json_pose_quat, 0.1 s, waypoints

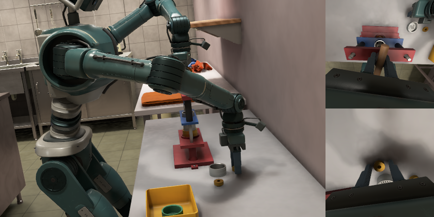R 512 -184 17, 0 -1 -100, 0 -100 1, 46. L 382 -3 264, 0 0 -100, -20 -98 0, 22. Base. Camera 320 -1334 496, -2 97 -22, 99 -1 -11
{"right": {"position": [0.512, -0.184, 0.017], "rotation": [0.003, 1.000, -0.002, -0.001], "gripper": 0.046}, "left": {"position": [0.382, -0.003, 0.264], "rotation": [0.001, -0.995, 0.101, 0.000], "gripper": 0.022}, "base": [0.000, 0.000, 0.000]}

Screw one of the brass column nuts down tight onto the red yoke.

{"right": {"position": [0.511, -0.184, 0.018], "rotation": [0.003, 1.000, -0.006, 0.000], "gripper": 0.006}, "left": {"rotation": [0.002, -0.995, 0.096, 0.004], "gripper": 0.000}}
